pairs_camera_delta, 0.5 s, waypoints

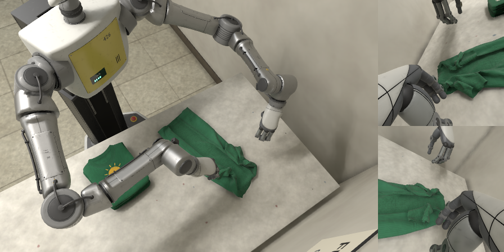R 47 178 1041, -11 47 88, 98 -10 18, 37, tips 14 24 134, 25 77 135, 6 78 135, -11 78 132. L 306 16 1158, -1 38 92, 28 -89 37, 38, tips 14 -24 134, 25 -77 136, 7 -78 135, -12 -78 131. Base. Camera 1165, 3 -46 -89

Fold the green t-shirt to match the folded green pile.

R: position x=+4 y=+8 z=-5 rotation rx=-0.5 ry=+0.1 rz=+0.7 grip=+1 thumb thumb_x=+0 thumb_y=+1 thumb_z=+0 index index_x=+0 index_y=+0 index_z=+0 middle middle_x=+0 middle_y=+0 middle_z=+0 ring ring_x=+0 ring_y=+0 ring_z=+0 | L: position x=+1 y=-2 z=+1 rotation rx=+0.0 ry=+0.0 rz=-0.3 grip=-1 thumb thumb_x=+0 thumb_y=+0 thumb_z=+0 index index_x=+0 index_y=+0 index_z=+0 middle middle_x=+0 middle_y=+0 middle_z=+0 ring ring_x=+0 ring_y=+0 ring_z=+0 | base forward=+0 left=+0 turn_left=+0.0
